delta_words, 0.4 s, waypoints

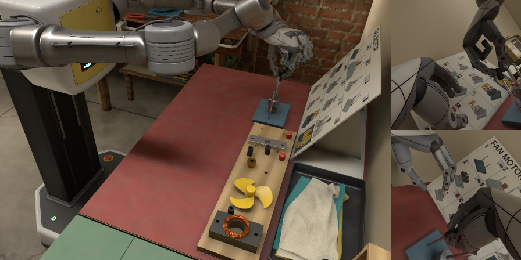R 270 543 959, 1 100 -8, 100 0 9, 6, tips 17 39 135, 26 61 135, 7 61 136, -11 47 60. L 343 557 1054, 19 69 -70, -33 72 61, 39, tips 14 -23 134, 25 -79 136, 7 -79 135, -11 -80 132. Base. Camera 677, 0 63 78, 100 -1 0

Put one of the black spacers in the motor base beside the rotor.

R left 1 down 20 close 6t499506498i499499500m499495498r500499502 L right 0 tipleft 1t500500500m500500500 B500501500
